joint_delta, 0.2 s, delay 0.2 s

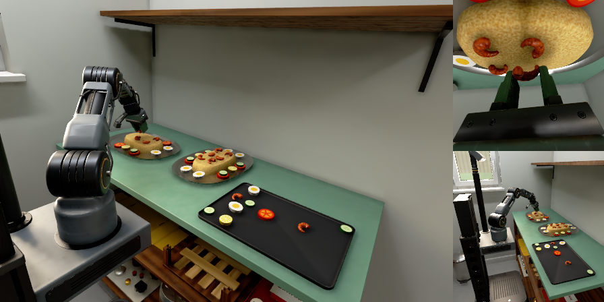R joints -45 48 65 -19 48 44, 551 420 101, 41 7 -91, -19 98 -1, 34. Torso joints 471. Base. Camera -196 -584 495, 78 51 -38, 57 -82 8

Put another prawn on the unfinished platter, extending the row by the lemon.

R463622292522583470499
